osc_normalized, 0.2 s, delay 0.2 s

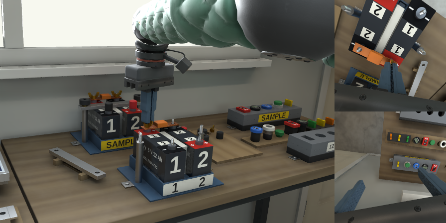R 661 -301 344, 0 0 -100, 0 100 0, 110. L 798 408 133, 0 0 -100, 9 100 0, 2. Base. Camera 250 1044 400, 59 -76 -29, -78 -63 6

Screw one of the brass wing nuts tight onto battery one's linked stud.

[0.000, 0.000, 0.000, 0.000, 0.000, 0.000, -1.00, 0.000, 0.000, 0.000, -0.004, 0.001, -0.636, 0.99, 0.000, 0.000, 0.000]
